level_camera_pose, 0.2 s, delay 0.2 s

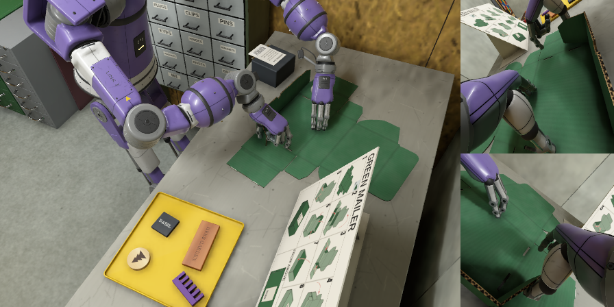R 91 873 764, 0 100 0, 86 0 -51, 48, tips 14 4 123, 15 90 124, 6 44 74, -10 40 66. L 239 899 895, 1 100 -4, 16 3 99, 96, tips 15 13 122, 21 -106 124, 4 -106 125, -13 -107 122. Base. Camera 914, -4 77 63, 100 5 0
R523718441500600500586500449048t500500500i500500500m500500500r500500500 L560725474501600496516503599096t500500500i500500500m500500500r500500500 B500500500

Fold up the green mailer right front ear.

R531717451500600500586500449047t500501500 L558730475500600500518500598089t501494501m504514503
